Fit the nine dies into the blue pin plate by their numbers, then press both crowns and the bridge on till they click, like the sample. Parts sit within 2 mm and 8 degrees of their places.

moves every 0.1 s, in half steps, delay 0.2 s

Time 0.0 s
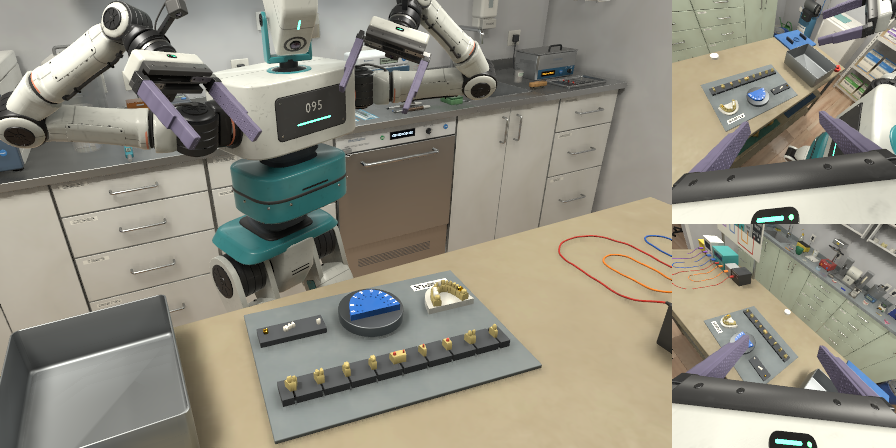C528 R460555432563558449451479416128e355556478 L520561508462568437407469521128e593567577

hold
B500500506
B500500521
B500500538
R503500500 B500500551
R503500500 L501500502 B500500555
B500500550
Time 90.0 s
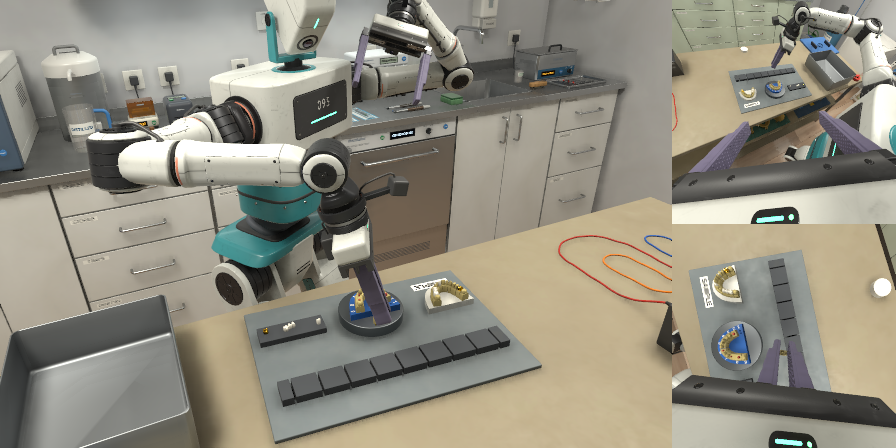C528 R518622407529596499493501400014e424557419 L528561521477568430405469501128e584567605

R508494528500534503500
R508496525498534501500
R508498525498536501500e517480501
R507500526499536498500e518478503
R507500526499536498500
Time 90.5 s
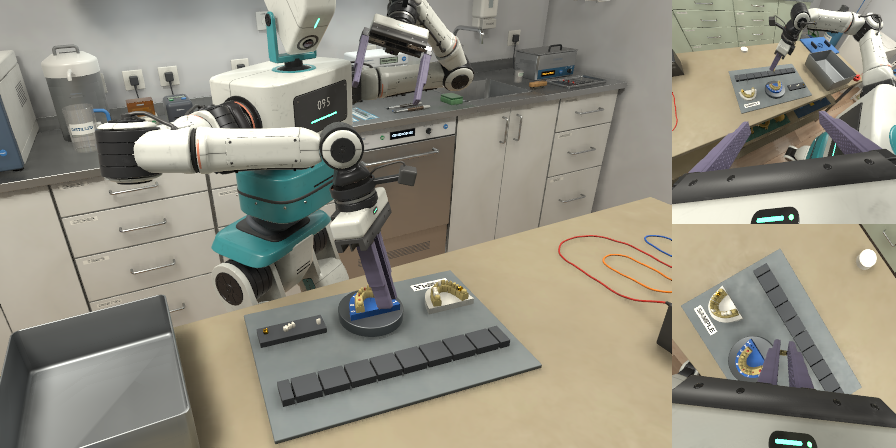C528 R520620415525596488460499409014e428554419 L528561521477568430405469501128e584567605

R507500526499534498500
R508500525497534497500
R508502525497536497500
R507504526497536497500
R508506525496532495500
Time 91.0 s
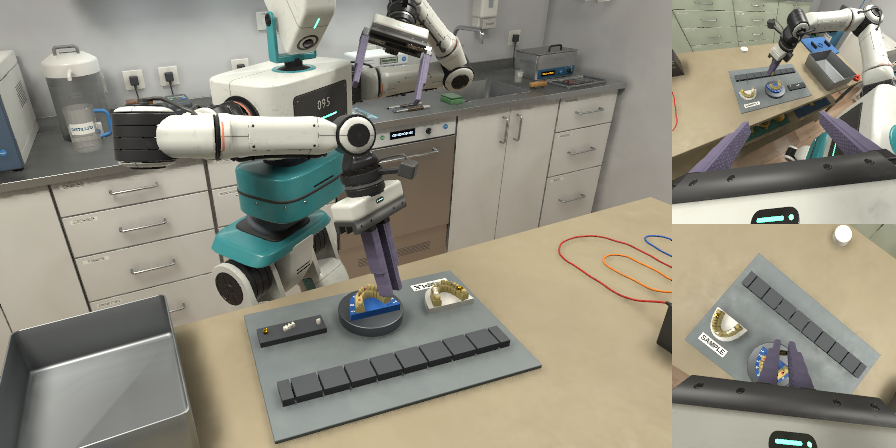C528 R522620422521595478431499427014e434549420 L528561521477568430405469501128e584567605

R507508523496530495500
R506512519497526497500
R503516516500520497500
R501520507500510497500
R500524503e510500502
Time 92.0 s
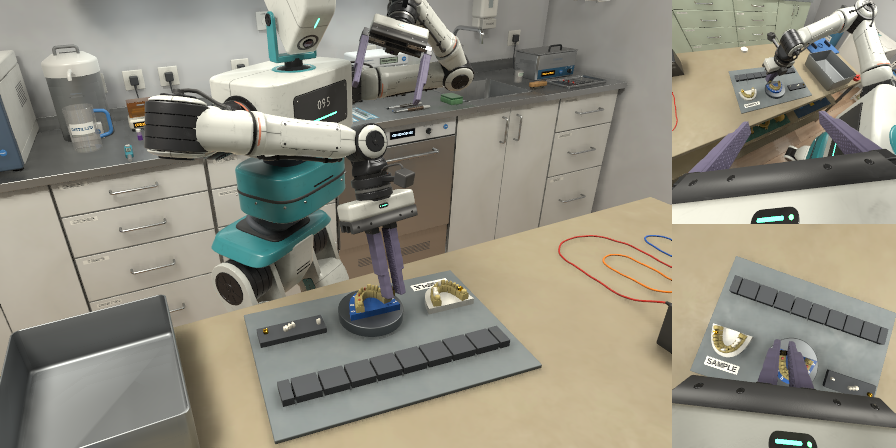C528 R524627428517594469412500452014e445546420 L528561521477568430405469501128e584567605

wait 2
R500502500
R500504500
R500506500
R500506500
R498504501
R500504503
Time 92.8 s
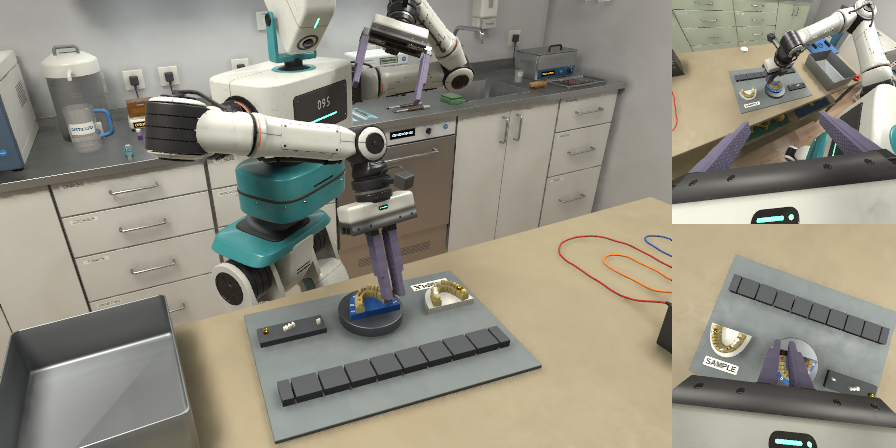C528 R524628428517594470412500452014e445547420 L528561521477568430405469501128e584567605

R500504503
R498508501
R500510500
R500512500
R500512500
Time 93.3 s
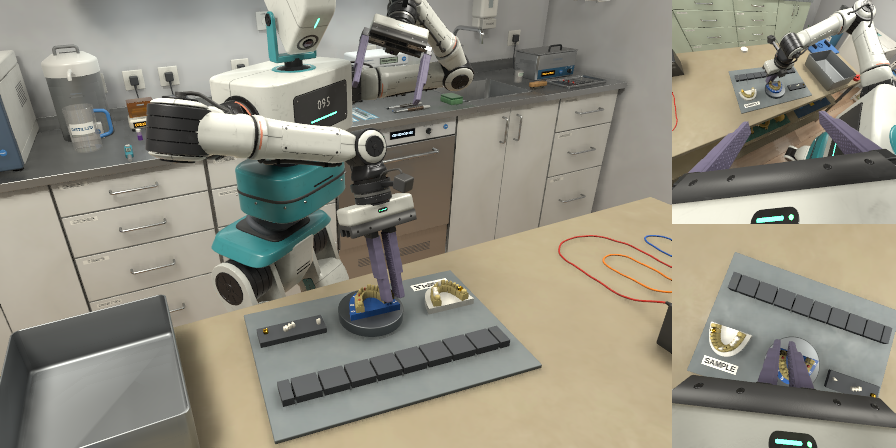C528 R523630429517594469412500452014e446547420 L528561521477568430405469501128e584567605

R500512500
hold
hold
R500502500500500500514
R500500500500500500505
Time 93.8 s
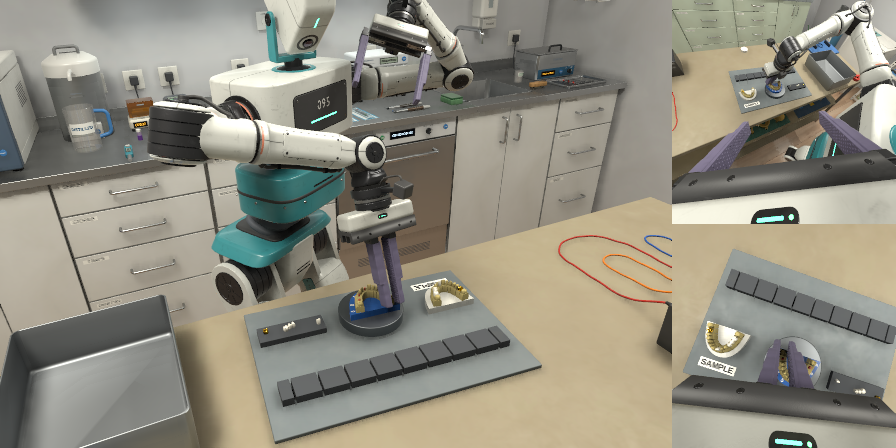C528 R524632429517594469412500452014e446548420 L528561521477568430405469501128e584567605

hold
hold
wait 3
R500488500
R500476500
R500466500
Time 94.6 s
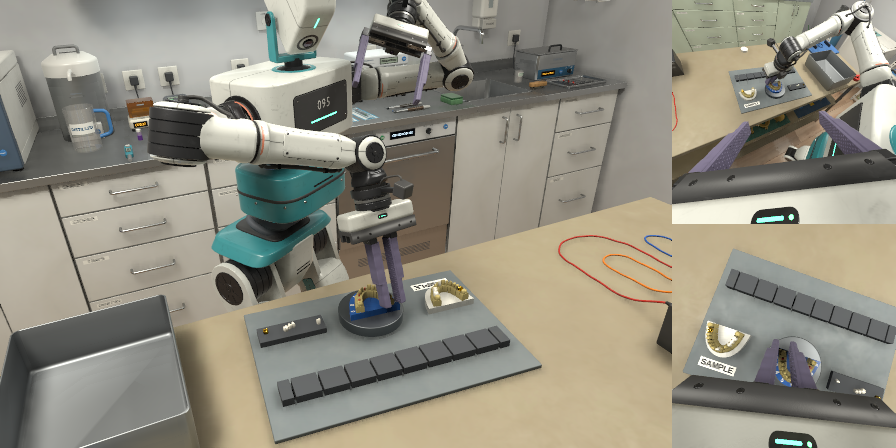C528 R524632429517594469412500452019e446548420 L528561521477568430405469501128e584567605

R497464500
R486470499501490502500
R472480498504478502500
R458486494504470502500
R452492494504466502500
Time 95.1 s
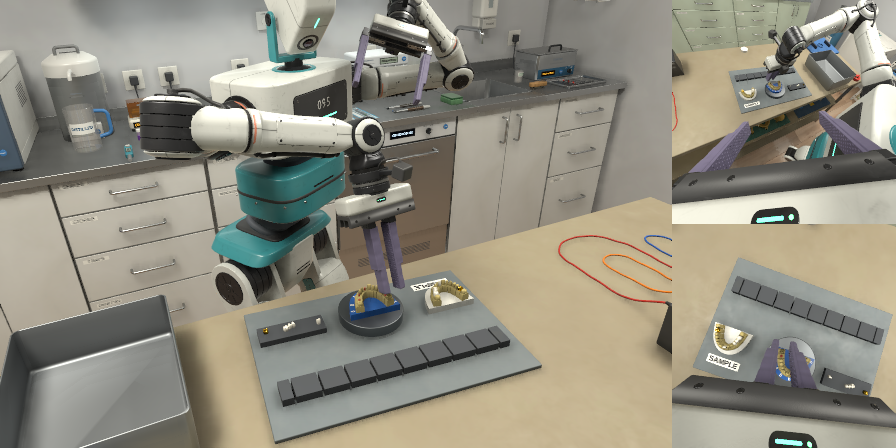C528 R522624429517594470414500449019e442546420 L528561521477568430405469501128e584567605

R451496495503464500500
R451498495504464499500
R451498492504464499500
R451500492502464499500
R451502495502464499500
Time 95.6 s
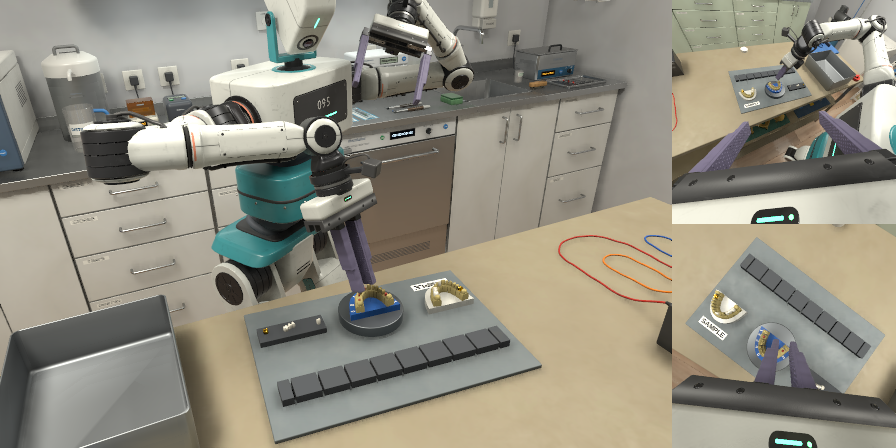C528 R509622427526595481434503425019e420555420 L528561521477568430405469501128e584567605

R451502495500464497500
R449502494499464496500
R449502494500464494500
R451504495500464494500e448560540
R451506492498464494500e454562542
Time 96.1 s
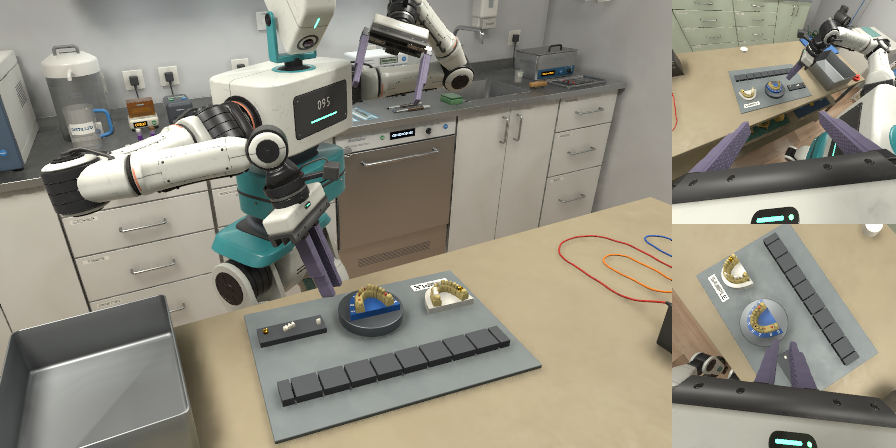C528 R495622426534594492464505407019e399571428 L528561521477568430405469501128e584567605

R451508492499464493500
R451508495498464491500
R449510494495464491500
R451512492495466491500
R454518495496468490500e481540543
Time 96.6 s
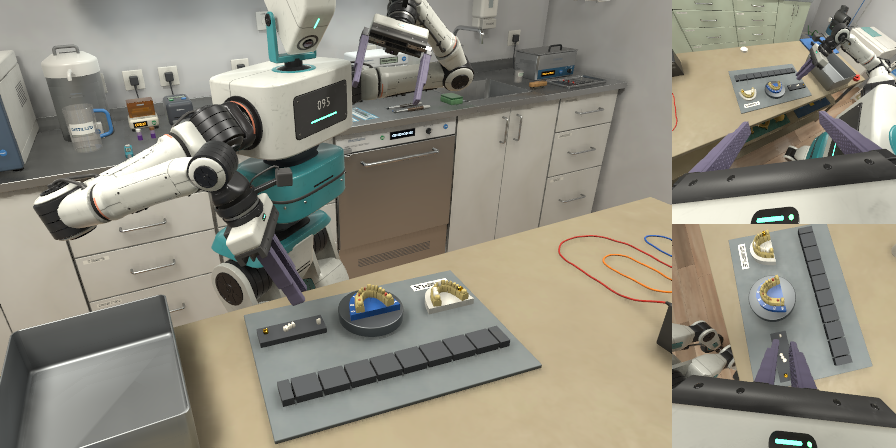C528 R482623424542591504499505400019e385587440 L528561521477568430405469501128e584567605

R459520496498472491500e485536537
R470524496496478493500e490522528
R479526497496486495500e493516522
R489524499499494498500e496510514
R496520498500498500500e498504507
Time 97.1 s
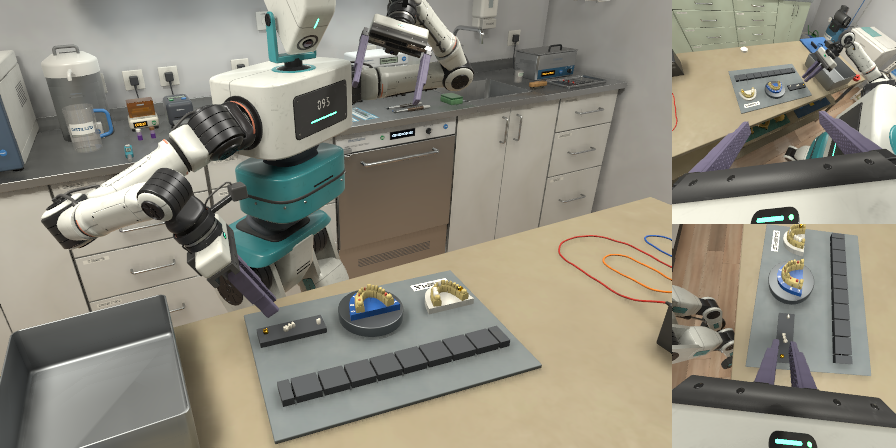C528 R470628423548587514527501404019e380597452 L528561521477568430405469501128e584567605

R500514500
hold
hold
hold
hold
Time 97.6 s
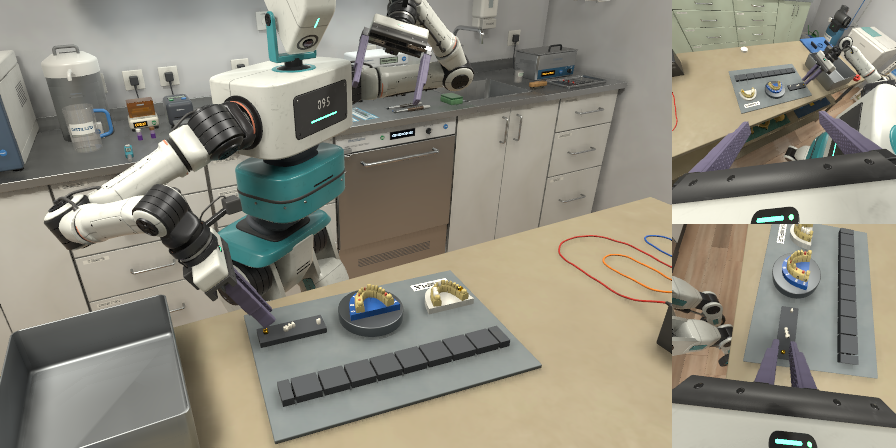C528 R468633422548587515530500405019e379599454 L528561521477568430405469501128e584567605

R502510499
R502522499500500500496
R500526500
R500522500
R500514500500500500506
R500508500
